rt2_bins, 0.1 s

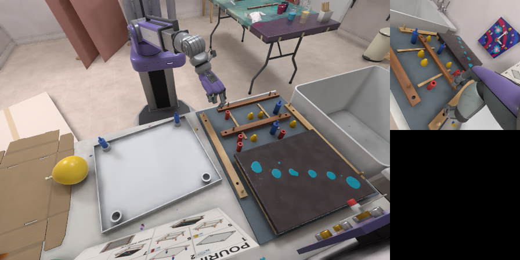R 655 263 123, -1 0 -100, 87 49 -1, 46, tips 15 17 122, 24 78 123, 6 78 122, -9 31 78, -18 32 70. Base. Camera 1220 81 639, -64 10 -76, 19 98 -3

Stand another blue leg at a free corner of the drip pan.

0 129 146 129 127 128 127 129 128 128 128 128 128 128 128 128 128 128 128 128 128 128 128 128 128 128
